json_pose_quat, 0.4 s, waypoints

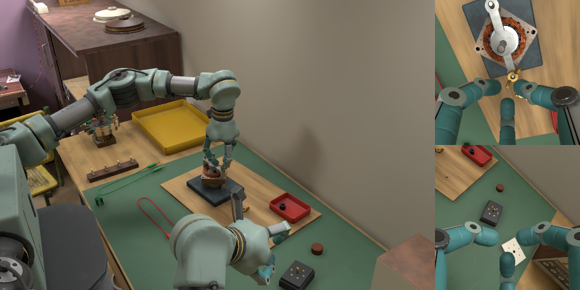R 518 -270 228, 71 34 -61, 42 -91 0, 24, tips 0 -20 133, 17 9 133, -17 10 133. L 613 170 142, -2 5 -100, 88 47 0, 17, tips 0 17 146, 14 -9 146, -14 -8 147. Base. Camera 201 -777 804, 34 79 -51, 91 -41 -4
{"right": {"position": [0.518, -0.270, 0.228], "rotation": [0.097, -0.877, -0.194, -0.429], "gripper": 0.024, "thumb": [0.000, -0.020, 0.133], "index": [0.017, 0.009, 0.133], "middle": [-0.017, 0.010, 0.133]}, "left": {"position": [0.613, 0.170, 0.142], "rotation": [0.023, -0.516, -0.856, -0.015], "gripper": 0.017, "thumb": [0.000, 0.017, 0.146], "index": [0.014, -0.009, 0.146], "middle": [-0.014, -0.008, 0.147]}, "base": [0.000, 0.000, 0.000]}

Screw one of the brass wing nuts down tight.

{"right": {"position": [0.518, -0.270, 0.229], "gripper": 0.023, "thumb": [0.000, -0.020, 0.132], "index": [0.018, 0.010, 0.133], "middle": [-0.018, 0.010, 0.133]}, "left": {"position": [0.617, 0.172, 0.142], "rotation": [0.020, -0.010, -0.998, -0.060], "gripper": 0.018}}
